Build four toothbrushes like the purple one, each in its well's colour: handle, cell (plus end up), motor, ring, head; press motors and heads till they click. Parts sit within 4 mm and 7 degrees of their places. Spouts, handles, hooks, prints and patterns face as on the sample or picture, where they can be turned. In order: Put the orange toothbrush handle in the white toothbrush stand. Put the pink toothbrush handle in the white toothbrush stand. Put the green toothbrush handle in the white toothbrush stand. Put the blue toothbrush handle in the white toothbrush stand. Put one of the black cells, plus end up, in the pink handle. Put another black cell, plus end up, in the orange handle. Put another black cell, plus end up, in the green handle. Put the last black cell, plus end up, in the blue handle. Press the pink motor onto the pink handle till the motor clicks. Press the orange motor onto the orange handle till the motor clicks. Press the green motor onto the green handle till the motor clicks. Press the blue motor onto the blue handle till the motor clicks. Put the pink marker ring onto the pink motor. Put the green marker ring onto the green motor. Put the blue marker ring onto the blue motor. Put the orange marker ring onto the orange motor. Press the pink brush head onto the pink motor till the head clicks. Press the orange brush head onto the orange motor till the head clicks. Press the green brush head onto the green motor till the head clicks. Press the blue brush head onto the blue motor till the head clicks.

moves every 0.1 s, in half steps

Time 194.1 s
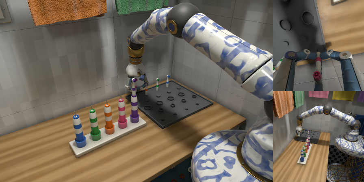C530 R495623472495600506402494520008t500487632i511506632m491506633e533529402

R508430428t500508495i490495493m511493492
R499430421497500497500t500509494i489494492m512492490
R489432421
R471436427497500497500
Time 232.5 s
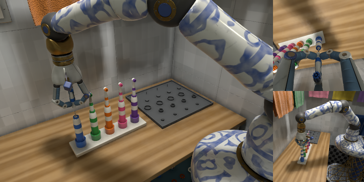C530 R446594393500600500402500518008t500487631i510506632m490505631e517513357

hold
R500500500
hold
R500500500t500510493i487491488m512493491
R500506502501498502500t500515488i480487480m519489483
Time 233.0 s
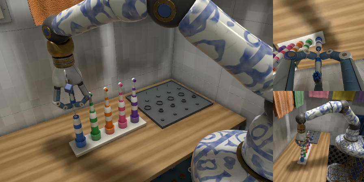C530 R446596393500600501402500518008t500487631i510506632m490505631e517513358

R498514501t500517487i478486477m521488480
R498514501
R498512501t500517486
R500512500
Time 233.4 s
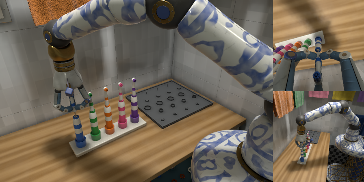C530 R445599393499600501401499517008t500487631i510506632m490505631e516514358

R500512500i477486476
R500514500
R502516500
R502520499
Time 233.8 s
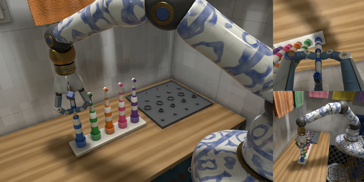C530 R446602393499600501402499517008t500487631i510506631m490506631e516515358

R500520500
R500516500
R500522500
R500526500
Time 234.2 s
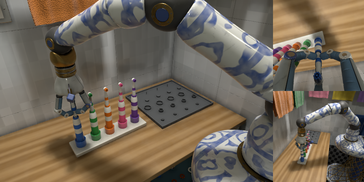C530 R445603393498600501402498517008t500487631i510506631m490506631e515515358

R502528500t500517488i477487478m523487479
R502518500
hold
hold
R500514500
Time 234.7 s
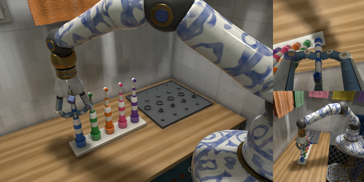C530 R445604393498600501402498517008t500487631i510506631m490506631e515515358

R500508500
R500504502
R500500500t500513491i482489484m518490485
R502498500t500505497i493496495m507496495
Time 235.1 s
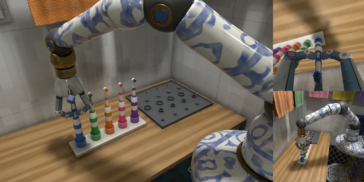C530 R445604393499600501402498517008t500487631i510506632m490505631e515515358

Rt500499500i500500499m500500499
Rt500498500i501501500m499501500
R500500500i502501500m498501500
Rt500498500i502501500m498501500
Rt500498500
hold
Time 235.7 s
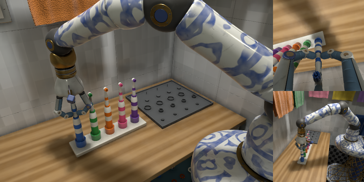C530 R445604393499600501402499517014t500484631i513507632m488507631e515515358

R500496500t500498500i503502500m497502500
R500484500t500494501i507504501m493504501
R500468500t500494501m493504501
R500444500
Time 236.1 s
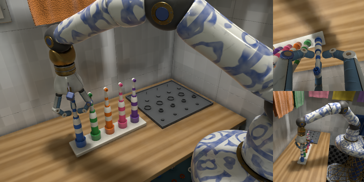C530 R445600393499600501402499517026t500479632i518510632m482510632e516514358

R500426502
R503426505
R508432510e511484497
R521446530
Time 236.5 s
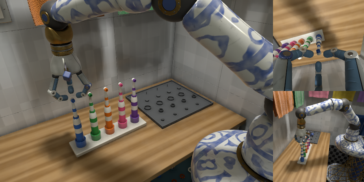C530 R446585394499600501402498517030t500477633i520511633m480511632e519510358

R535458552
R545474569499500498500
R550484574
R548490572498500500500
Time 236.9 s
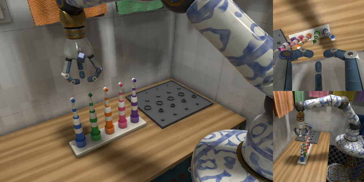C530 R455578408499600501401499517030t500477633i520511633m480511632e523507363

R545494567
R537498552
R526500537500500498500
R514500518
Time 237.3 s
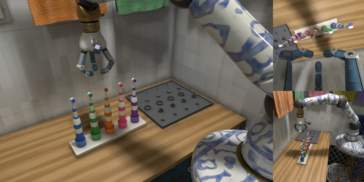C530 R463577419499600500401499517030t500477633i520511633m480511632e526506369

R503500505
hold
hold
hold
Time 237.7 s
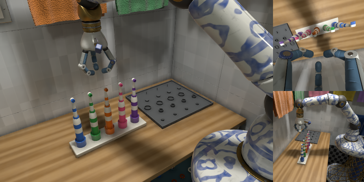C530 R463577420500600500401500517030t500477633i520511633m480511632e526506369

hold
hold
hold
hold
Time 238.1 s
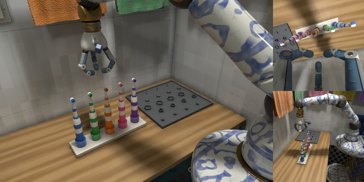C530 R463577420500600500401500517030t500477633i520511633m480511632e526506369

hold
hold
hold
hold
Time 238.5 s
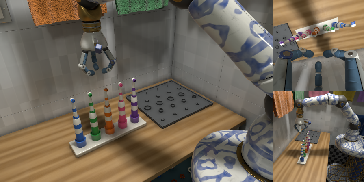C530 R463577420500600500401500517030t500477633i520511633m480511632e526506369

done
